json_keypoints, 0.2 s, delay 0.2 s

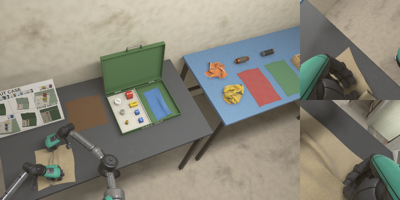R 630 -105 14, 2 7 -100, 18 98 7, 0, tips 16 44 122, 21 57 125, 4 55 125, -12 51 122, -28 53 110. L 448 -45 15, 2 5 -100, 36 93 5, 12, tips 16 -36 123, 21 -63 125, 4 -63 125, -13 -59 122, -28 -61 110. Base. Camera -135 -112 1637, 40 -37 -83, -53 -84 12
{"right": {"points": [627.7, -112.6, 133.8, 628.5, -114.5, 13.4, 632.1, -94.9, 14.8], "thumb": [16.3, 44.5, 121.9], "index": [20.8, 57.1, 125.2], "middle": [4.0, 54.6, 124.6], "ring": [-12.3, 51.0, 121.9], "little": [-27.8, 53.3, 109.6]}, "left": {"points": [445.3, -51.4, 135.1, 453.3, -30.4, 16.1, 441.9, -60.0, 14.4], "thumb": [15.5, -36.0, 122.7], "index": [21.2, -62.6, 124.6], "middle": [4.2, -62.9, 124.6], "ring": [-12.7, -59.3, 121.7], "little": [-27.8, -61.2, 109.5]}, "base": [0.0, 0.0, 0.000]}

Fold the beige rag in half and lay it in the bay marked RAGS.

{"right": {"points": [628.1, -112.5, 131.4, 628.5, -114.7, 11.0, 632.1, -95.1, 12.3], "thumb": [16.5, 53.4, 118.8], "index": [20.9, 49.0, 121.9], "middle": [4.2, 51.8, 123.4], "ring": [-12.3, 51.7, 121.9], "little": [-27.7, 53.3, 109.6]}, "left": {"points": [443.5, -57.3, 131.7, 452.2, -33.8, 13.0, 439.5, -67.0, 10.8], "thumb": [15.5, -32.0, 123.7], "index": [21.3, -62.7, 125.6], "middle": [4.2, -62.3, 124.3], "ring": [-12.7, -58.3, 121.7], "little": [-27.8, -61.4, 109.5]}, "base": [0.0, 0.1, 0.000]}
